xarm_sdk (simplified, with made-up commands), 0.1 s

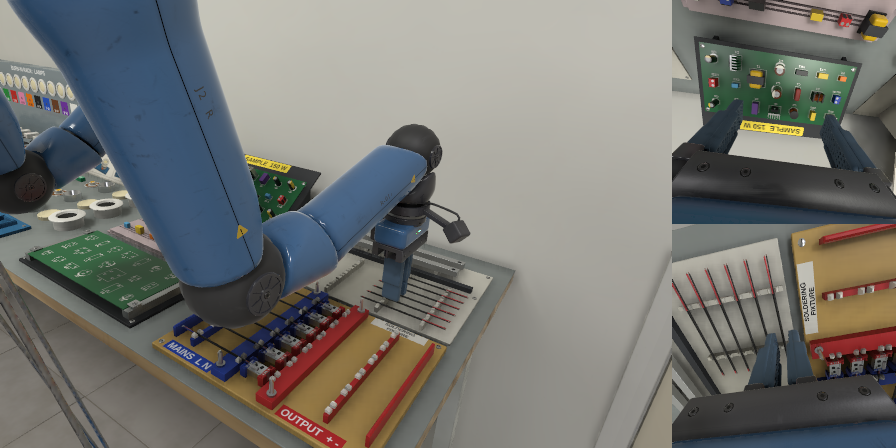R 494 -252 856, -1 1 -100, -100 -3 1, 13. L 551 239 985, 50 3 -87, -1 100 3, 94. Base. Camera -61 -505 1223, 76 51 -40, 58 -82 5
right.set_servo_cartesian([493.8, -252.1, 856.2, 179.6, 0.5, -88.1])
right.set_gripper_position(121)
left.set_servo_cartesian([551.0, 239.2, 985.5, 178.3, 30.0, 179.7])
left.set_gripper_position(850)
base.move(0.0, 0.0, 0.0)

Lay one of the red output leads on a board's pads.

right.set_servo_cartesian([496.0, -257.9, 845.9, 179.8, 0.2, -88.1])
left.set_servo_cartesian([550.8, 239.4, 985.7, 178.3, 30.0, 179.7])
base.move(-0.1, 0.0, 0.0)
